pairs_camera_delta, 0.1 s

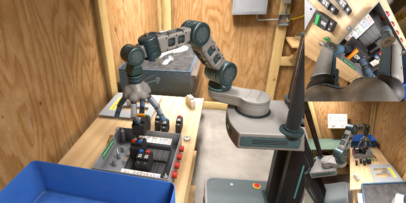R -51 62 1018, 7 87 48, -24 49 -84, 38, tips 0 -28 156, 97 0 156, 0 28 157, -99 0 155. Base. Camera 704, -6 -88 -47

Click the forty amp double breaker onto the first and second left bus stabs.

position x=-19 y=+26 z=-50 rotation rx=+0.1 ry=+0.9 rz=+0.5 grip=-15 thumb thumb_x=+0 thumb_y=+17 thumb_z=-7 index index_x=+0 index_y=+0 index_z=+0 middle middle_x=+0 middle_y=-28 middle_z=-15 ring ring_x=+2 ring_y=+0 ring_z=+0 | base forward=+0 left=+0 turn_left=+0.0
